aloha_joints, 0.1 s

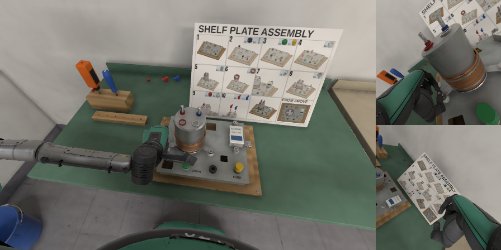R joints 49 68 -5 114 83 -99 11, 428 -331 411, 0 0 -100, 94 34 0, 10, tips 18 29 107, 17 65 108, 6 44 74, -10 40 66, -22 39 59. L joints 60 55 -100 134 -3 -86 101, 386 135 74, 26 4 -96, -95 -13 -26, 4, tips 18 -32 106, 19 -59 108, 7 -43 68, -10 -41 60, -22 -41 54. Torso joints 308. Base. Head 8 48. Camera 105 11 557, 61 9 -78, 14 -99 -1
[1.051, 0.960, -1.746, 2.344, -0.054, -1.493, 1.767, 0.04, 0.018, -0.032, 0.106, 0.019, -0.059, 0.108, 0.007, -0.043, 0.068, -0.010, -0.041, 0.060, -0.022, -0.041, 0.054, 0.864, 1.181, -0.085, 1.990, 1.452, -1.728, 0.189, 0.11, 0.018, 0.029, 0.107, 0.017, 0.065, 0.108, 0.006, 0.044, 0.074, -0.010, 0.040, 0.066, -0.022, 0.039, 0.059, 0.308, 0.000, 0.000, 0.000, 0.142, 0.839]

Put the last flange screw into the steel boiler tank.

[1.048, 0.961, -1.748, 2.341, -0.054, -1.491, 1.768, 0.00, 0.018, -0.034, 0.105, 0.019, -0.054, 0.106, 0.006, -0.043, 0.068, -0.010, -0.041, 0.060, -0.021, -0.040, 0.055, 0.866, 1.180, -0.087, 1.989, 1.451, -1.728, 0.189, 0.11, 0.018, 0.029, 0.107, 0.017, 0.065, 0.108, 0.006, 0.044, 0.074, -0.010, 0.040, 0.066, -0.021, 0.040, 0.059, 0.308, 0.000, 0.000, 0.000, 0.142, 0.839]
